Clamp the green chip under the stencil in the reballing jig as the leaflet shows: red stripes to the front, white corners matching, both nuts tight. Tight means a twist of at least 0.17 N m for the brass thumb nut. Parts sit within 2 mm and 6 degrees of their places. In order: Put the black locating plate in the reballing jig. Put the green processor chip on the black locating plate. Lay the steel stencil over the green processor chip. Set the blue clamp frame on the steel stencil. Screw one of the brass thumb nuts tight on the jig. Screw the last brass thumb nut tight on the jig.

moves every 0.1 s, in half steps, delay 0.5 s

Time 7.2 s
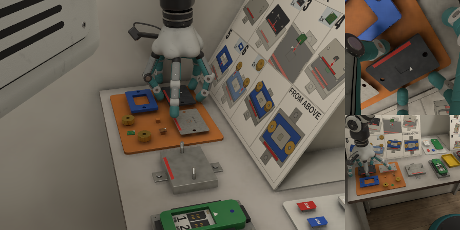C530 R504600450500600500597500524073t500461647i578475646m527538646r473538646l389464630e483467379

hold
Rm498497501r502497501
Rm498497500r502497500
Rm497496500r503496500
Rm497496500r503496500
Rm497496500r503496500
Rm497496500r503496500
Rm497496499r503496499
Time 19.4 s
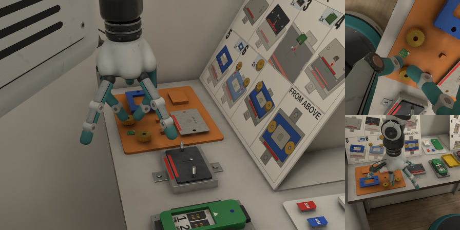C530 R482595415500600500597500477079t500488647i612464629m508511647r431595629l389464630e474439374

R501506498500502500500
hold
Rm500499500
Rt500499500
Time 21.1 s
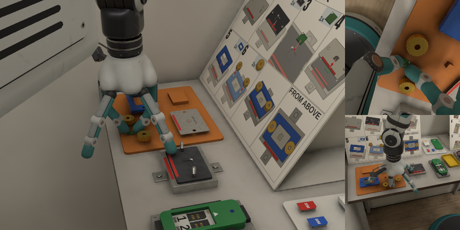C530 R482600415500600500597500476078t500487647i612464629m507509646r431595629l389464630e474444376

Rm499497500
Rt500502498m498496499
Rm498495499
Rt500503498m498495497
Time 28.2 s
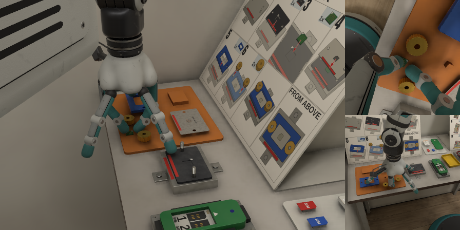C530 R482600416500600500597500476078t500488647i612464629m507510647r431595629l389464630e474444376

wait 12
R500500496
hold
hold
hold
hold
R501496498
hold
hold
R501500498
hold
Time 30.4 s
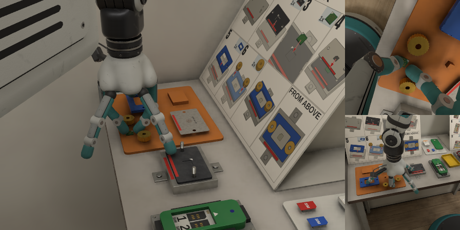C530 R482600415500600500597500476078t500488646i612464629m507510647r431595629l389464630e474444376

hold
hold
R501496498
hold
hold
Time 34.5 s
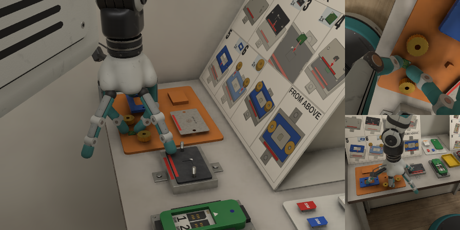C530 R482600415500600500597500476079t500488646i612464629m507510647r431595629l389464630e474444376

R501474498
R501482498
hold
hold
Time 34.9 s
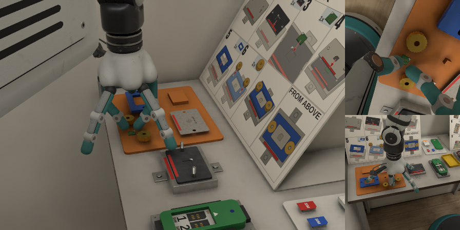C530 R482597415500600500597500476078t500488646i612464629m507510647r431595629l389464630e474440374

hold
R502516497500496500500
R504530498502492501500
R504530498502494501500
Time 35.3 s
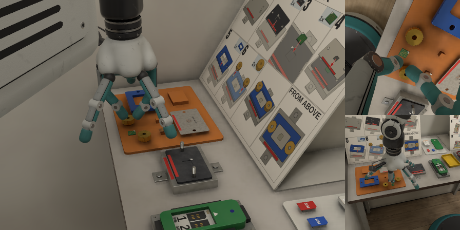C530 R482592415500600500597500476078t500488646i612464629m507510647r431595629l389464630e474437373

R503522499500496500500
R499516497
R499510497
hold
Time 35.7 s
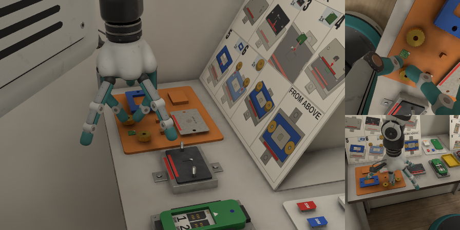C530 R482596415500600500598500479078t500488646i612464630m507510647r431595629l389464630e474440374

hold
hold
R501500498
hold
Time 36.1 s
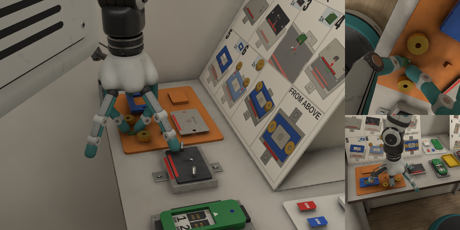C530 R482600415500600500598500481078t500488646i612464630m507510647r431595629l389464630e474444376

Rm501500500
hold
Rm502500500
hold
Rm502500501
R501496498t500500501m502501501
Rm501501501
hold
Rm499500500
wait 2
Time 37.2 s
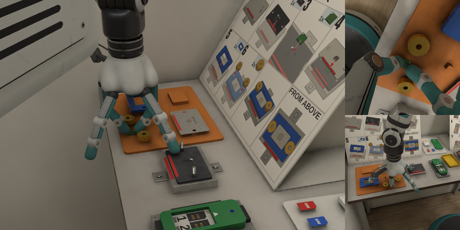C530 R482600415500600500598500481079t500488647i612464630m508510647r431595629l389464630e474444376

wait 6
R502500497
hold
Rt500500499
Rt500500498
Rm499500500
Rm499500500
R499498497t500500501m498500499
R499496497m498501499
R501496498
R503498499m500500501
Rm501500501
hold
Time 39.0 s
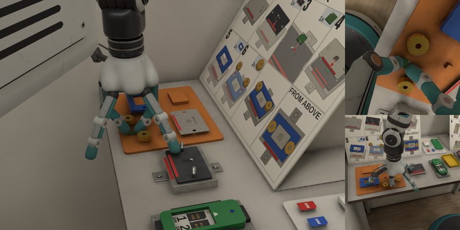C530 R482600415500600500598500481078t500488645i612464630m508509647r431595629l389464630e474444376

hold
Rt500504500m498496500
hold
hold
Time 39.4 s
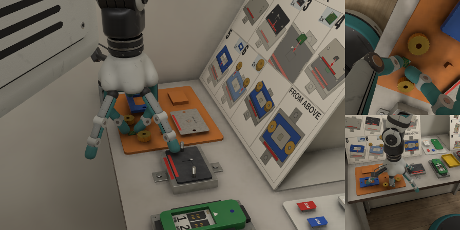C530 R482600415500600500598500481078t500488647i612464630m506510646r431595629l389464630e474444376

Rm499498499
hold
Rt500501500m499497498
Rt500502499m498497497
Rm498496497
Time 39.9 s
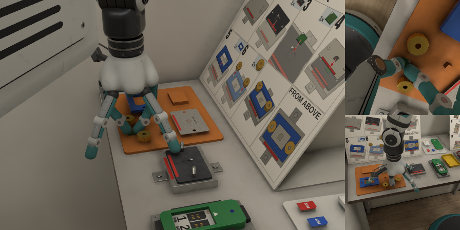C530 R482600415500600500598500481074t500491647i612464630m505507647r431595629l389464630e475444376

Rt500504498m498496497
hold
hold
R499494497
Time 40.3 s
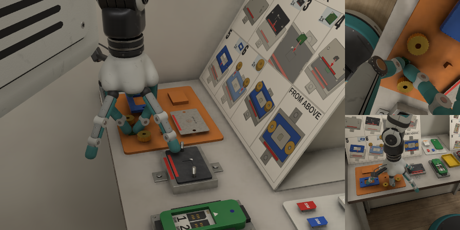C530 R482600415500600500598500481074t500491647i612464630m505507647r431595629l389464630e475444376

R499488497
R501482498
R502476497
R502466497
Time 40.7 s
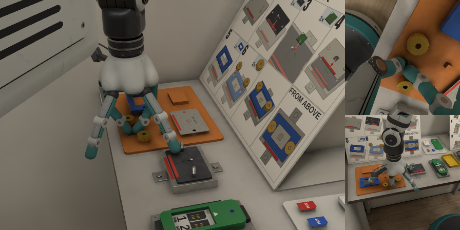C530 R482600415500600500598500481074t500491647i612464630m504507646r431595629l389464630e474444376

R507460492
R524466474500498500500
R542476450499496497500
R557488431499494497500
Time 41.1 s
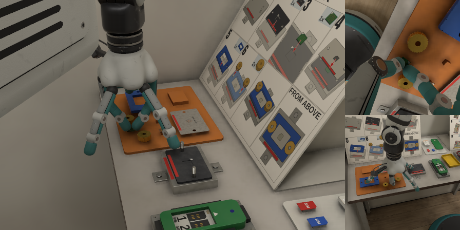C530 R482597415500600500598500481074t500491647i612464630m504507646r431595629l389464630e474441375

R565494422499494497500
R569498419499494497500
R565500422499494497500
R553504435499496497500
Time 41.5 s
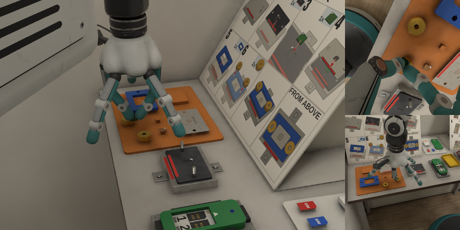C530 R487590410501600500598499482074t500491647i612464630m504507646r431595629l389464630e477434370

R537508454499496497500
R521516475499496497500
R510522487
R503520495
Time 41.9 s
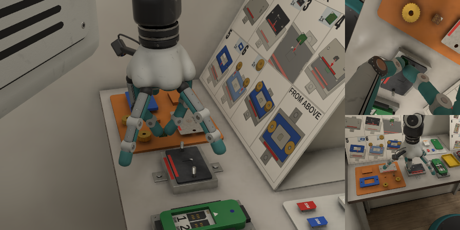C530 R501590393502600500599498487074t500491647i612464630m504507646r431595629l389464630e488430364

R501516498
R501510498
R501506498
R500502500
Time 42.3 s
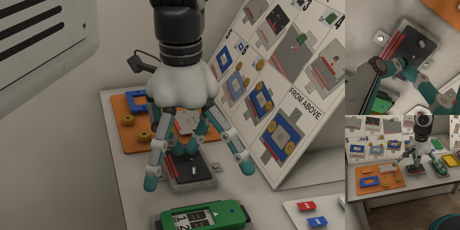C530 R507593386504600499599496489074t500491647i612464630m504507646r431595629l389464630e493432364

hold
hold
hold
R501498498501492498500
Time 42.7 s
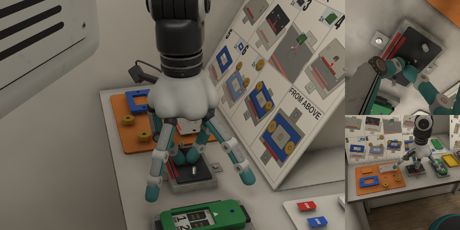C530 R507596386504600499599496489074t500491647i612464630m504507646r431595629l389464630e493434365

R501498498501486498500
R501498498500484500500
R501500498500486500500
R501500498500492500500
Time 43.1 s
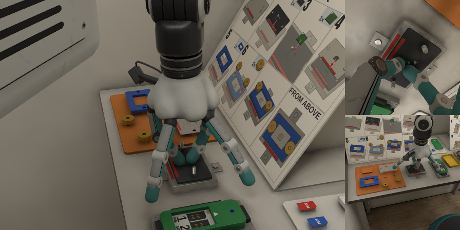C530 R507596386504600499599496489074t500491647i612464630m504507646r431595629l389464630e493435365

hold
hold
Rt500492500m504505501
hold
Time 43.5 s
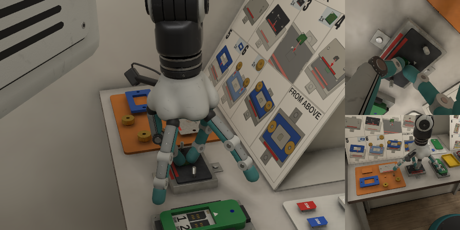C530 R507596386505600500600495500074t500491647i612464630m504508646r431595629l389464630e493435365

Rt500491500m504505501
Rt500496500
Rm500500499
Rt500502501m499499500
